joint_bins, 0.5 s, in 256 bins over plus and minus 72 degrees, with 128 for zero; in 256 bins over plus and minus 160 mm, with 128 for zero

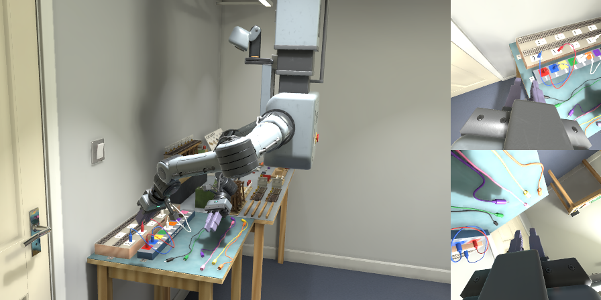R joints 64 22 -116 116 -3 -26 -97, 274 153 117, 9 81 -57, -91 30 29, 17. L joints 42 87 -62 123 -33 -13 85, 467 339 196, 56 -31 -77, -49 -87 0, 22. Torso joints 640. Base. Camera -160 1652 735, 24 -95 -20, -97 -25 3

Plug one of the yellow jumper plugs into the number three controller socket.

126 124 114 114 140 151 82 47 128 128 128 128 128 128 128 61 128 128 128 128
